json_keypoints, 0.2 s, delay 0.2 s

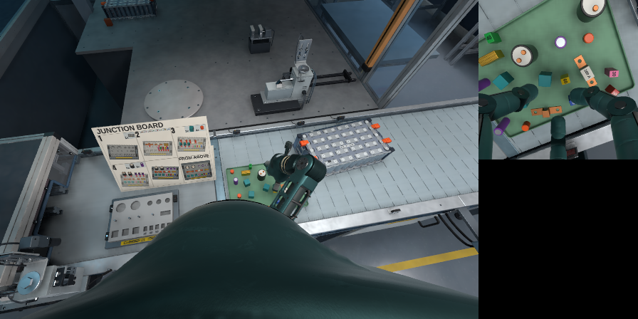R 403 -175 130, 8 0 -100, -79 -61 -6, 40, tips 0 -35 153, 21 12 153, -22 12 153. Base. Camera 96 -5 843, 50 -4 -87, -8 -100 0
{"arm": {"points": [394.0, -174.5, 249.4, 427.1, -156.6, 131.6, 379.8, -193.5, 128.0], "thumb": [0.0, -35.5, 152.9], "index": [21.4, 12.3, 153.1], "middle": [-21.6, 12.5, 153.1]}, "base": [0.0, 0.0, 0.000]}

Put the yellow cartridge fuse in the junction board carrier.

{"arm": {"points": [396.2, -180.2, 234.7, 413.3, -173.2, 115.3, 389.0, -188.6, 114.3], "thumb": [0.0, -18.1, 148.3], "index": [2.7, 1.8, 145.4], "middle": [-2.8, 1.9, 145.4]}}
